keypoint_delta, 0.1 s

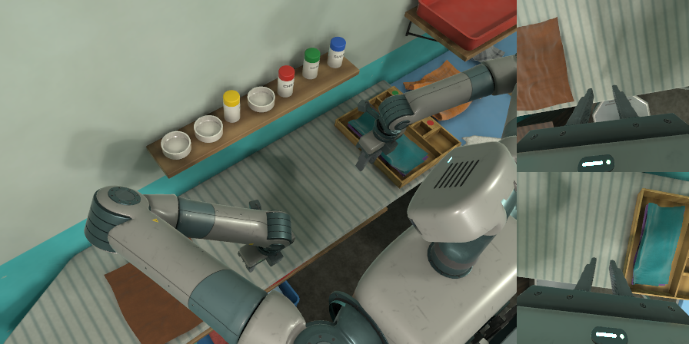R 330 1217 878, -9 99 13, 81 0 59, 32. L 22 1237 574, -11 98 17, 83 0 55, 46. Base. Camera 1312, 1 82 57, 100 -2 0

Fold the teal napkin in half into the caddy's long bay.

R556502512506500499499500494 L500500500 B500500500
